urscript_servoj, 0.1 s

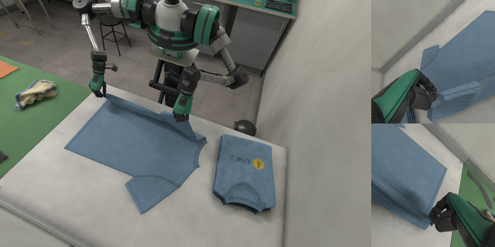R joints 78 76 -99 124 -132 57 -118, 406 -265 76, -18 0 -98, 98 -1 -18, 0, tips 12 51 119, 18 54 125, 3 57 125, -12 51 122, -28 53 109. L joints 30 50 -22 122 45 -95 38, 447 238 186, -18 0 -98, -98 0 18, 0, tips 12 -44 121, 17 -57 125, 4 -57 124, -12 -52 122, -28 -54 110. Torso joints 308. Base. Camera 943 418 856, -56 -16 -81, -37 92 7
servoj([1.3538, 1.3346, -1.7321, 2.1584, -2.3050, 0.9941, -2.0600]) # right
rq_move(255) # right
set_thumb([0.012, 0.051, 0.119]) # right
set_index([0.018, 0.054, 0.125]) # right
set_middle([0.003, 0.057, 0.125]) # right
set_ring([-0.012, 0.051, 0.122]) # right
set_little([-0.028, 0.053, 0.109]) # right
servoj([0.5211, 0.8759, -0.3835, 2.1334, 0.7924, -1.6602, 0.6625]) # left
rq_move(255) # left
set_thumb([0.012, -0.044, 0.121]) # left
set_index([0.017, -0.057, 0.125]) # left
set_middle([0.004, -0.057, 0.124]) # left
set_ring([-0.012, -0.052, 0.122]) # left
set_little([-0.028, -0.054, 0.110]) # left
set_torso([0.308])
set_base([0.000, 0.000, 0.0000])

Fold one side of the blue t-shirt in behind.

servoj([1.3535, 1.3326, -1.7322, 2.1570, -2.3052, 0.9948, -2.0591]) # right
set_thumb([0.019, 0.070, 0.108]) # right
set_index([0.020, 0.036, 0.117]) # right
set_middle([0.005, 0.047, 0.120]) # right
servoj([0.5218, 0.8754, -0.3838, 2.1325, 0.7926, -1.6603, 0.6619]) # left
rq_move(254) # left
set_thumb([0.020, -0.070, 0.107]) # left
set_index([0.019, -0.038, 0.117]) # left
set_middle([0.005, -0.050, 0.121]) # left
set_base([0.000, 0.000, -0.0002])
